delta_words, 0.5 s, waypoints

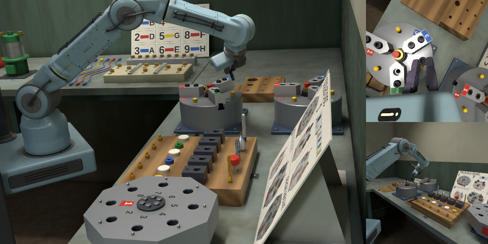R 121 439 1666, -8 75 66, 89 -25 39, 15. Base. Camera 622, -3 35 94, 100 9 0

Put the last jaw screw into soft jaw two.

R left 56 up 1 near 44 tipaway 5 cw 6 tipleft 17 close 15 B500500500
